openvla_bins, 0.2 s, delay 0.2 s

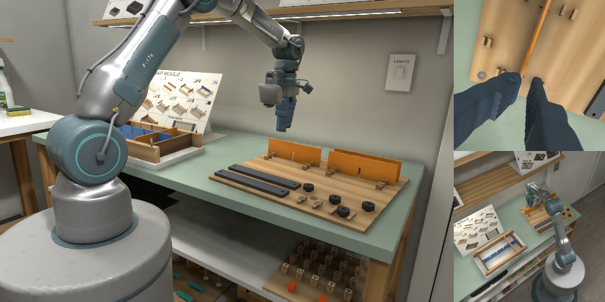R 179 -76 1043, -2 95 30, -61 23 -76, 12. Base. Camera 359, 1 -95 -30

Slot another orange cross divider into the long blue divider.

128 131 129 128 128 128 34 128 128 128
